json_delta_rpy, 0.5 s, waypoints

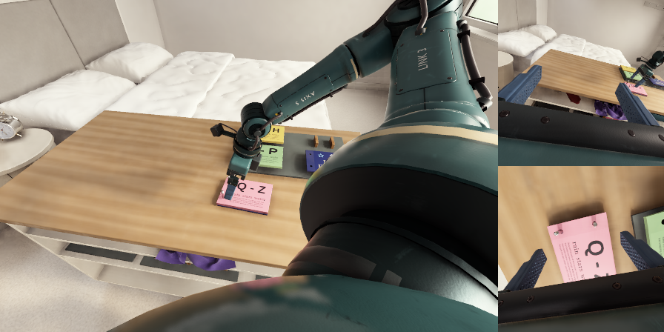R 396 -310 64, 23 14 -96, 53 -85 0, 110. L 389 371 311, 65 -76 -7, -76 -65 -1, 110. Base. Head -45 44. Camera 87 -58 500, 51 -51 -69, -71 -71 0

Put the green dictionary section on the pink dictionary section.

{"right": {"position": {"x": 0.0, "y": -0.1, "z": 21.5}, "rotation": {"roll": -0.3, "pitch": 0.5, "yaw": 0.0}}, "left": {"position": {"x": 0.1, "y": 0.0, "z": -0.2}}, "base": {"forward": 0.1, "left": 0.0, "turn_left": 0.0}, "head": {"pan": 0.1, "tilt": 0.0}}
